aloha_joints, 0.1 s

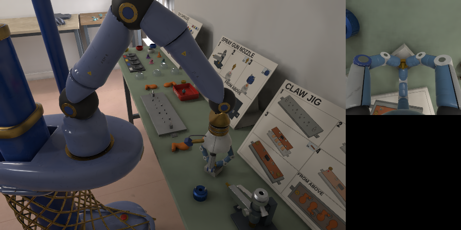R joints 11 31 9 113 -8 37 -69, 480 -27 19, -1 0 -100, 32 95 0, 13, tips 0 -15 131, 12 7 131, -12 7 131. Torso joints 478. Base. Camera 391 -610 605, -6 83 -55, 100 7 -1
[0.193, 0.536, 0.156, 1.978, -0.134, 0.645, -1.200, 0.09, 0.000, -0.015, 0.131, 0.012, 0.007, 0.131, -0.012, 0.007, 0.131, 0.478, 0.000, 0.000, 0.000]

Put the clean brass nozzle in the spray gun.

[0.198, 0.507, 0.163, 1.972, -0.127, 0.679, -1.205, 0.00, 0.000, -0.007, 0.126, 0.001, 0.000, 0.123, -0.002, 0.001, 0.124, 0.478, 0.000, 0.000, 0.000]
